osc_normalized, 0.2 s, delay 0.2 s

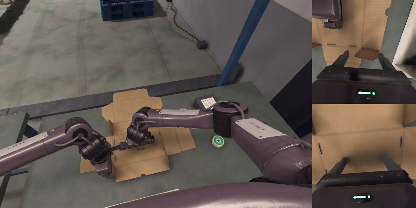R 440 -7 17, 21 0 -98, 0 -100 0, 109. L 350 132 77, -1 -5 -100, -100 1 1, 91. Base. Head -13 53. Camera 124 -16 765, 59 -13 -80, -22 -97 0

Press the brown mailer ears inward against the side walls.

[0.000, 0.000, 0.000, 0.000, 0.000, 0.000, -1.00, 0.193, 0.000, 0.014, 0.000, 0.000, 0.000, -0.64, 0.000, 0.000, 0.000, 0.000, 0.000]
